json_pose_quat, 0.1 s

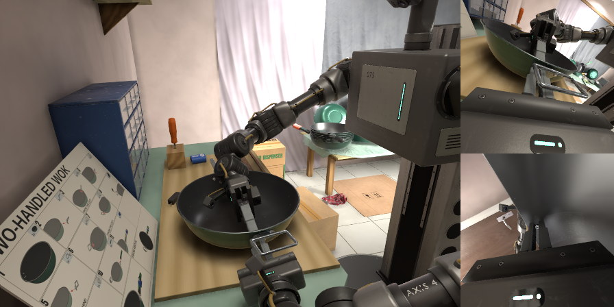R 577 219 85, -4 96 -29, -16 -29 -94, 7. L 574 250 72, -2 -100 1, -97 2 23, 7. Base. Camera 701 727 475, -15 -92 -36, -98 18 -5
{"right": {"position": [0.577, 0.219, 0.085], "rotation": [0.594, -0.800, 0.053, 0.067], "gripper": 0.007}, "left": {"position": [0.574, 0.250, 0.072], "rotation": [0.562, 0.547, -0.443, 0.434], "gripper": 0.007}, "base": [0.000, 0.000, 0.000]}

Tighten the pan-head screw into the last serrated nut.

{"right": {"position": [0.576, 0.220, 0.086], "gripper": 0.022}, "left": {"rotation": [0.561, 0.548, -0.443, 0.435], "gripper": 0.000}}
